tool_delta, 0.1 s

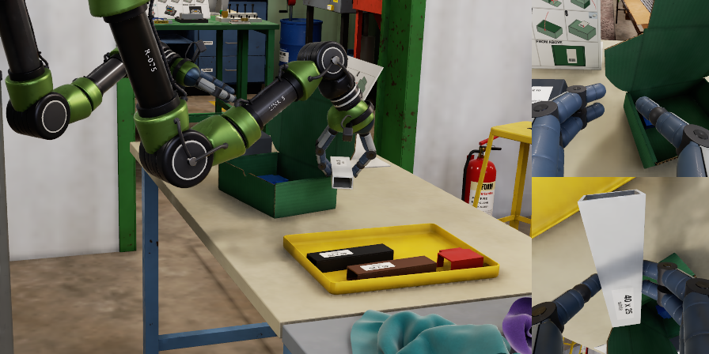R 166 448 1719, -7 96 26, -100 -9 4, 35, tips 0 -26 145, 12 26 147, -12 27 146. L -79 374 2082, 86 47 20, 23 0 -97, 32, tips 0 25 145, 12 -23 146, -12 -24 147. Base. Camera 1384, 1 26 96, 100 -3 0

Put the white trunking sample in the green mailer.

R474524508494502477485t500511497i500491498m500492498 L500500500500500500501t500500499i500500500m500500500 B500500500
